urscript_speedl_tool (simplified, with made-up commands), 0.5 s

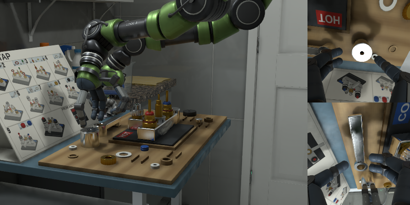R -145 311 1298, -9 97 -24, 93 0 -36, 38, tips 0 -28 130, 12 27 131, -12 27 130. L -174 294 1162, 1 100 0, -32 0 -95, 67, tips 0 42 141, 12 -41 143, -12 -42 142. Base. Camera 379, 0 21 98, 100 0 0

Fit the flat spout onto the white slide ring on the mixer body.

right: speedl(in_tool([0.000, -0.001, 0.000, -0.01, 0.00, -0.01]), a=5)
right: rq_move(179)
right: set_thumb([0.000, 0.000, 0.000])
right: set_index([0.000, 0.000, 0.000])
right: set_middle([0.000, 0.000, 0.000])
left: speedl(in_tool([-0.004, 0.005, 0.002, 0.01, 0.00, -0.04]), a=5)
left: rq_move(121)
left: set_thumb([0.000, 0.000, 0.000])
left: set_index([0.000, 0.000, 0.000])
left: set_middle([0.000, 0.000, 0.000])
set_base([0.000, 0.000, 0.000])
